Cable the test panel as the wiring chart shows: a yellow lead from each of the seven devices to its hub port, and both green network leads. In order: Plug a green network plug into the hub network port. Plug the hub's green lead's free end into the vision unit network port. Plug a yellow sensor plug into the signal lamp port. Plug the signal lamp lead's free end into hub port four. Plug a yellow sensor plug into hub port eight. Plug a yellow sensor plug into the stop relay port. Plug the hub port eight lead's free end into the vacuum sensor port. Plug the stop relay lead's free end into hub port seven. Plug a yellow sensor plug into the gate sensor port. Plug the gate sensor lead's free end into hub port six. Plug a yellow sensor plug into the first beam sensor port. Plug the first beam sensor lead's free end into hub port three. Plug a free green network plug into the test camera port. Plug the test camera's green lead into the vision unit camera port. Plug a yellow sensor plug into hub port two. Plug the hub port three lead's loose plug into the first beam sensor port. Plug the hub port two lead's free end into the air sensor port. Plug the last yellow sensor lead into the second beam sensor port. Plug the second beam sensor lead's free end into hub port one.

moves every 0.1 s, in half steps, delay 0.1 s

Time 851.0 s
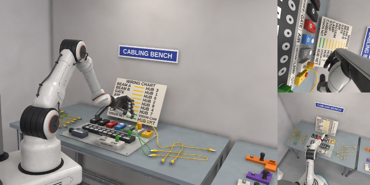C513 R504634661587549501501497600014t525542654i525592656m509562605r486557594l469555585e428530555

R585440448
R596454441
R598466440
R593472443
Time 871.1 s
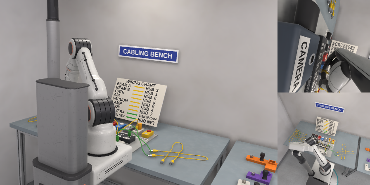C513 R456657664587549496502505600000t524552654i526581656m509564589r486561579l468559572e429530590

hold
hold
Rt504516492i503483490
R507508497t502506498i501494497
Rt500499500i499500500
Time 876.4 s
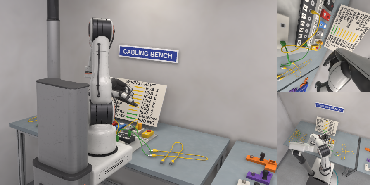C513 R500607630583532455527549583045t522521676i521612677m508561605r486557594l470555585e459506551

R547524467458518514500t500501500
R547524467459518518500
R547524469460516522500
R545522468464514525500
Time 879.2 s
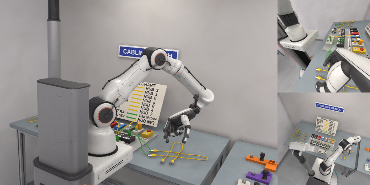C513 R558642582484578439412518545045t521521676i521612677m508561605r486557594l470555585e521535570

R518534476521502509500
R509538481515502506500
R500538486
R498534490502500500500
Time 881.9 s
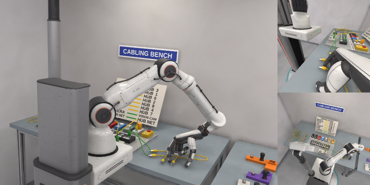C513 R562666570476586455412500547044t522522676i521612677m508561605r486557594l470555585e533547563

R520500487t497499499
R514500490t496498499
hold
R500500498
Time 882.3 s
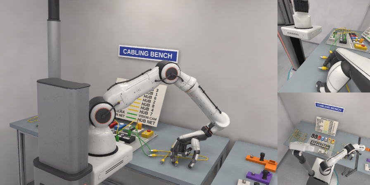C513 R566666567476586455412500547043t520523675i521612677m508561605r486557594l470555585e535549561

Rt497499499
Rt497500499
Rt498501499
Rt498502499
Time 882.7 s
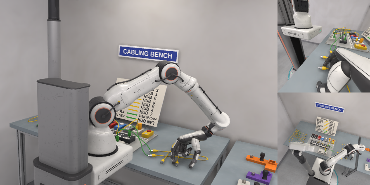C513 R566666567476586455412500547043t519522674i521612677m508561605r486557594l470555585e535549561

R498496500t502502497i500495490
R496490501t503506491i502489480
R494484501t504508482i502490482
R492480503500498500500t502507485i502490491
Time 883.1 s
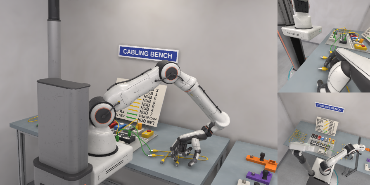C513 R566665567476586455412500547032t522528667i523602661m508561605r486557594l470555585e535548561

R489482504500494500500t502509491i502490498
R489488508500492500500t502510498i501494500
R489496508500492500500t501508499i500495499
R489502508500490500500i500498500
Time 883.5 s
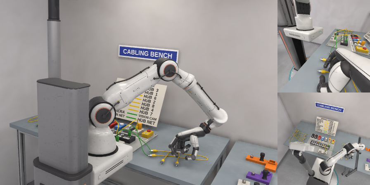C513 R564662569478586454410500543016t524540655i525593657m508561605r486557594l470555585e533546562

R489502508500490500500
R488502510498490500500
R491502509498490500500t500498500i500497499r500500499l500500499
R490502511500490500500t500501499i500495498m500501497r500501497l501501497
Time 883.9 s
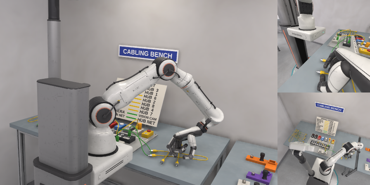C513 R562663571482586452407500536013t524542654i525591657m508561605r486557594l470555585e532545565

R489502508500490500500t500498500i500499499m500501501r500501500l501500500
R489502508500490500500t500501500i500501500r500500501
R491502507500492500500t500501501l500500502
R493500505500494500500
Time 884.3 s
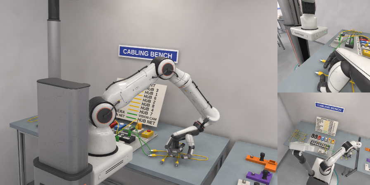C513 R561664573485586450404500529013t524542654i525591656m508562605r486557594l470555584e530545568

hold
hold
hold
R495504493502498500500
R494512489502496500500
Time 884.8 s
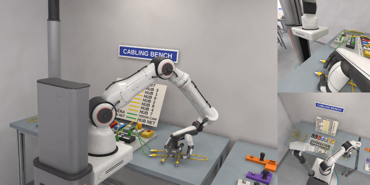C513 R560664573486586450404500527012t524543655i525591656m508562605r486557594l470556585e530545569

R492520483500494500500
R492526483500494500500
R494524487
R495520493
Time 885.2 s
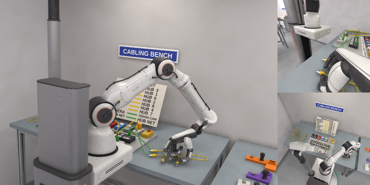C513 R559668571488586450403500523012t524543655i525591656m508562605r486557594l470556585e530546569

R498514498
R498510500
hold
hold
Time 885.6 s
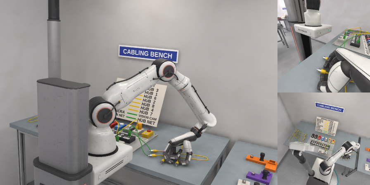C513 R559671570488586450403500523012t525543654i525591656m508562605r486557594l470556585e531548569

R498504498t499502501i500498501
Rt499504501i500496501
Rt499504500
Ri500495500
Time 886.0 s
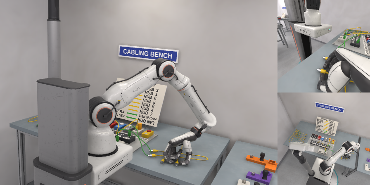C513 R559671570488586450403500523008t526546655i525588656m508562605r486557594l470556585e531547569

Rt498502500i500495500
Rt498502500
Rt498502501i500496501
Rt499503501i501496501
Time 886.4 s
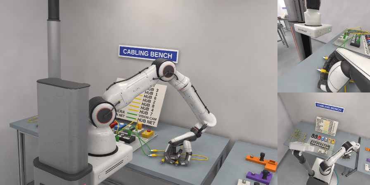C513 R559672570488586450403500523004t526548654i525584656m509562605r486557594l470556585e531547569

Rt499503500i501496500
Rt499500499i500499499
Rt499502498i500498498m500500497r500500497l500500498
Rt499505498i500496498m500499495r500500496l501500496
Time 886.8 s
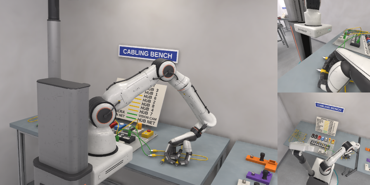C513 R559672570488586450403500523002t526548654i526582656m509562605r486557594l470556585e531547569

Rr500500496
Ri500495499m500500495r500500496l501501496
Ri501495498m500500495r500500496l501501496
Rt500505499r500500496
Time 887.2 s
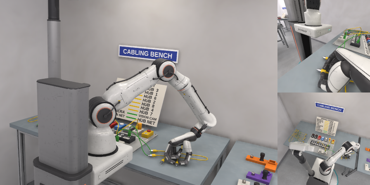C513 R559672570488586450403500523001t525549654i526581656m509562599r486557588l470556580e531548569

Rm500500496r500501496l500501497
Rm500500496r499501496l500501497
hold
Rt500507498i501494497m500501497r499501497l500501497
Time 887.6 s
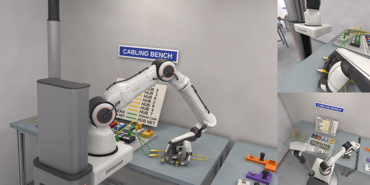C513 R559672570488586450403500523001t526549654i526581656m509562593r486557583l470558576e531548569

R498500498t500513495i502488494m500502498r500502499l500501499
R496496497t502521490i504481489
R496484499t502522489i504479488m500501499r500502499l500500499
R495472503498500500500t502519491i504482490m500501498r499502498l500501498
R491458509490500497500t502514494i503486493m500501497r499501497l500501497
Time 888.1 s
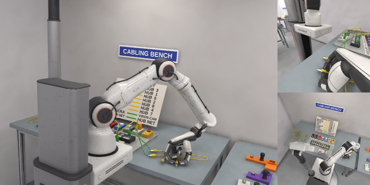C513 R559671570488586450403500523000t525551653i526580656m509563591r486559582l469559574e531547569

R482448512483502491500t501510496i502490495m500501497r500501497
R475440521476502486500t501513495i502487494m500500499r500502498
R468436528468502481500t502515493i503485492r500501500
R463438535463504476500t502518491i503483490l500500501
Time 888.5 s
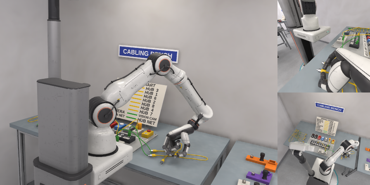C513 R556660572493581441403509523001t525551654i526581656m509565588r486561578l469560571e525540571

R461442535461504474500t503520490i504481489m500500501
R459450534464504470500t503522489i505479487
R461456535466502467500l501500500
R461464533468502467500
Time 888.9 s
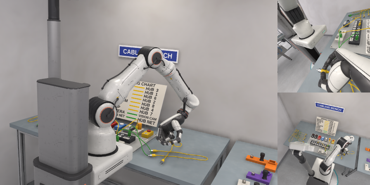C513 R549646579506562421408534520000t525551654i526580656m509564589r486561579l468560572e514533578

R461470533471504465500
R463476531475504462500
R463480531479502463500
R463484531482502461500
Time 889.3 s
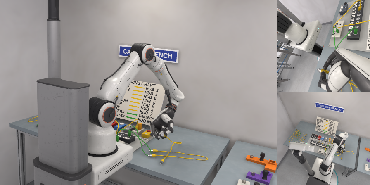C513 R542638586518539410422561511000t525551654i526580656m509564589r486561579l468560572e505531584

R463486533484502459500
R461486533488500458500
R461486531490500456500
R463486531495500455500
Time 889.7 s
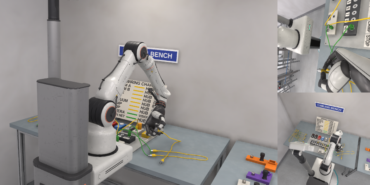C513 R534634593526520406444583502000t525551654i526580656m509564589r486561579l468560572e496529589

R463486531497500455500
R461484533501500454500
R463484533503498454500
R461484533507498453500
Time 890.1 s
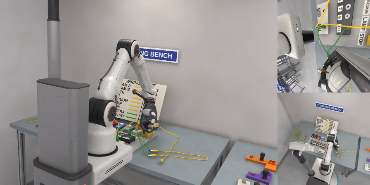C513 R526631601530507405477597499000t525551654i526580656m509564589r486561579l468560572e486527592

R461486533509498453500
R461484535513498453500
R461482535517498454500
R459482532521496455500
